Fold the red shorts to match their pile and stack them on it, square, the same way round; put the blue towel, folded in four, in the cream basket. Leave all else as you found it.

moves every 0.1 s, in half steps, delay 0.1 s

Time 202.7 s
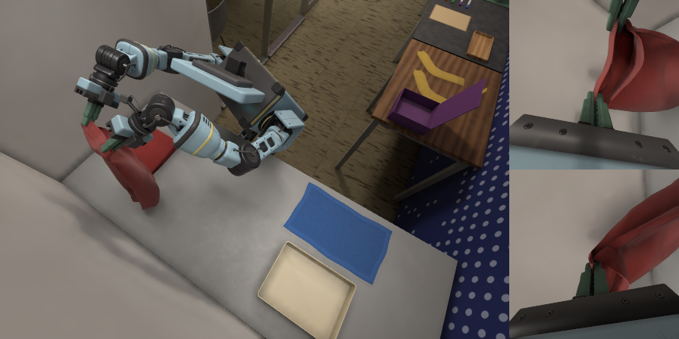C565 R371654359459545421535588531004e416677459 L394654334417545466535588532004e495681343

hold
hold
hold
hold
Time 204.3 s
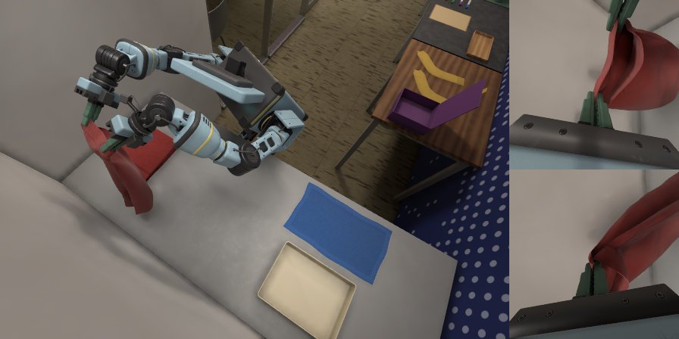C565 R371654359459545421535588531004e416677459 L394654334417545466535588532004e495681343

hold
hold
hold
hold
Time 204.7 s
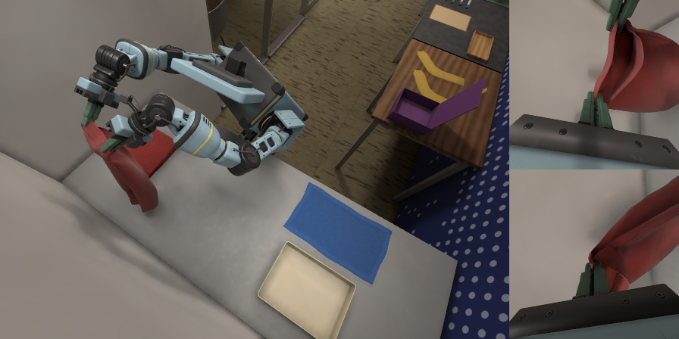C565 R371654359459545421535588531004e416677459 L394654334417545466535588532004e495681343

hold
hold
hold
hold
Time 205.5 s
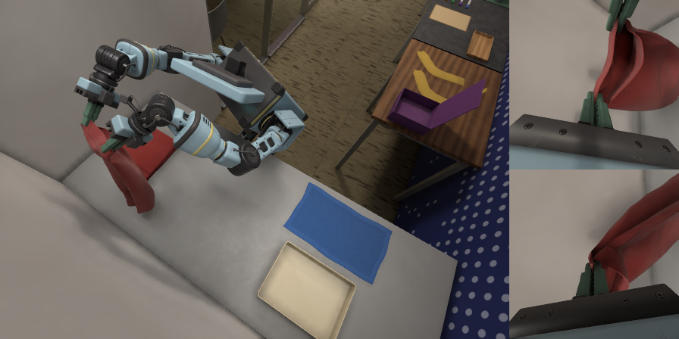C565 R371654359459545421535588531004e416677459 L394654334417545466535588532004e495681343

hold
hold
hold
hold
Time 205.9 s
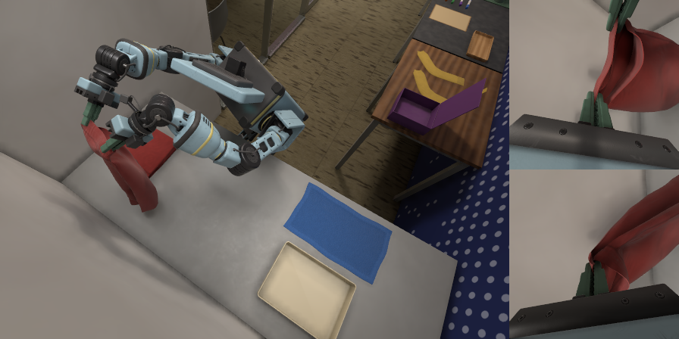C565 R371654359459545421535588531004e416677459 L394654334417545466535588532004e495681343

hold
hold
hold
hold
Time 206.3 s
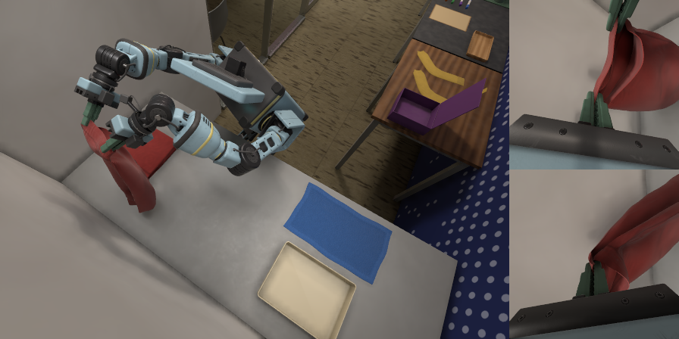C565 R371654359459545421535588531004e416677459 L394654334417545466535588532004e495681343

hold
hold
hold
hold
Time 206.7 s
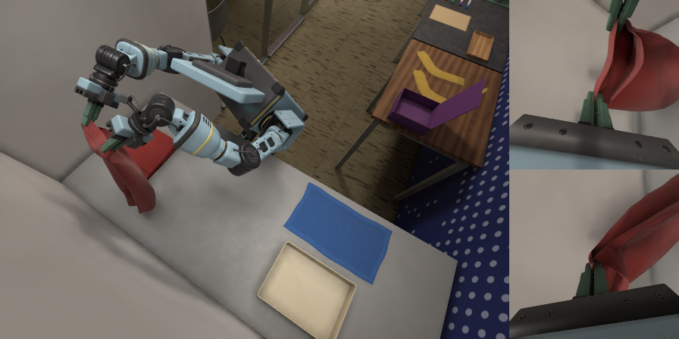C565 R371654359459545421535588531004e416677459 L394654334417545466535588532004e495681343

hold
hold
hold
hold
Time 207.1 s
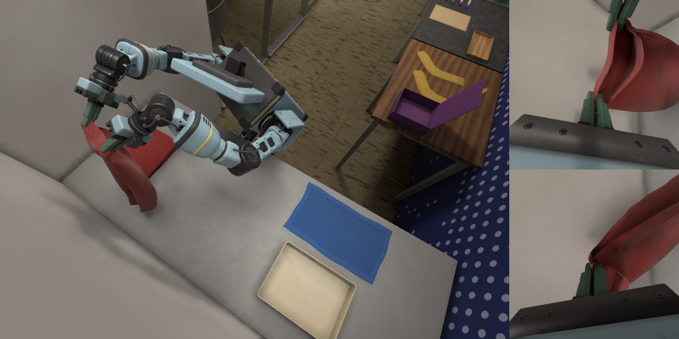C565 R371654359459545421535588531004e416677459 L394654334417545466535588532004e495681343

hold
hold
hold
hold
hold
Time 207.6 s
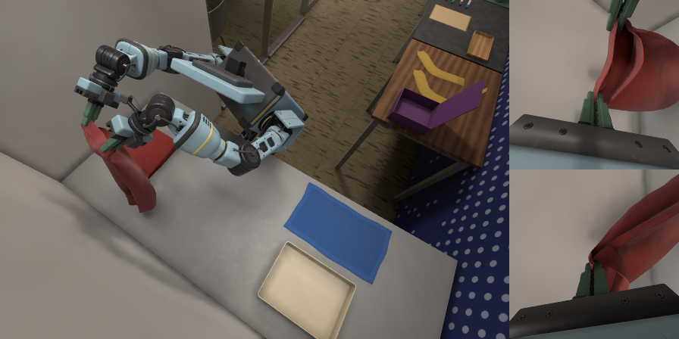C565 R371654359459545421535588531004e416677459 L394654334417545466535588532004e495681343

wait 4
R500500500 L500500500
L500502500
R499502501e489496509 Le504496493
Re480490514 Le507490490
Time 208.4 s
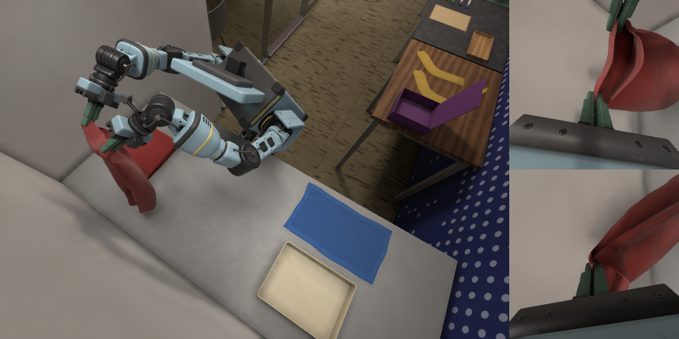C565 R371654359459545421535588531004e416677459 L394654334417545466535588532004e495681343

R500500500e478488517 Le508488489
Re478488517 Le508488486
Re478484517 Le511486486
R500502500e479484519 L499502499e511484486
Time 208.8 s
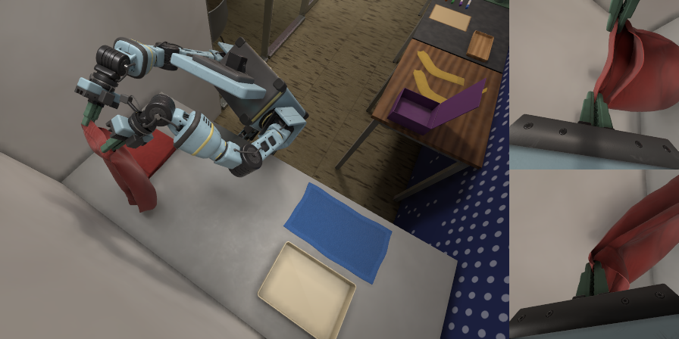C565 R371654359458544421535588531004e412675463 L394654334417545466535588532004e497679341

Re480484517 Le510484487
Re482482516 Le510484487
Re485480516 Le511482489
R501500501e486480514 Le511480489
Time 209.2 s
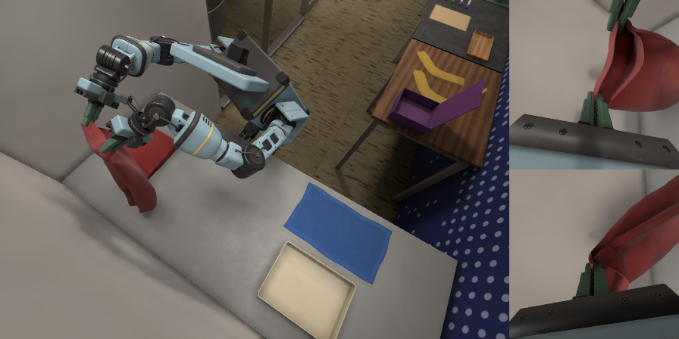C565 R371654359458544421535588531004e407671466 L394654333417545466535588532004e499675338

Re487482513 L501498499e511480491
R501498501e490482510 Le510482493
Re492486509 Le507486493
L500498500
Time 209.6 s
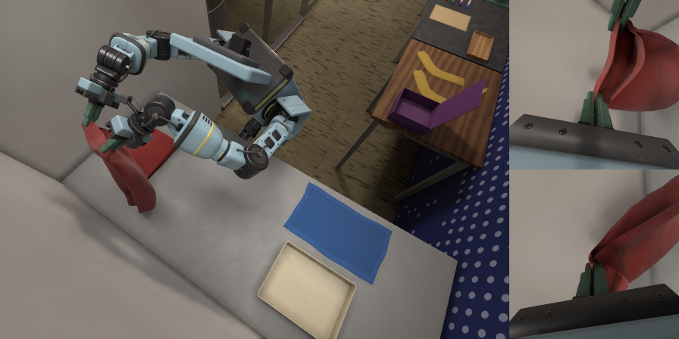C565 R371654359458545421535588531004e405667469 L394654333417545466535588532004e502671336

R500498500e499492504 L501496501e504494499
L501498501
hold
hold
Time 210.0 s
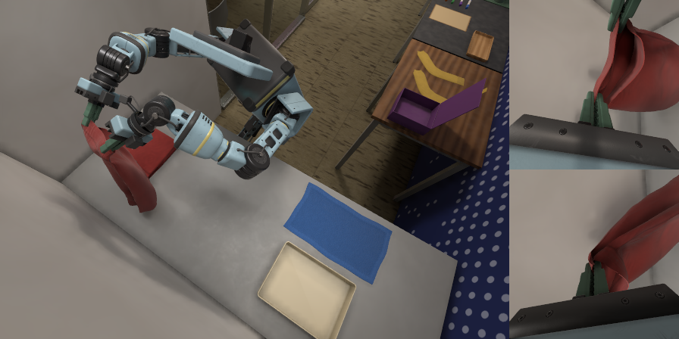C565 R371654359458544421535588531004e404665470 L394654333417545466535588532004e502670336

hold
hold
hold
hold
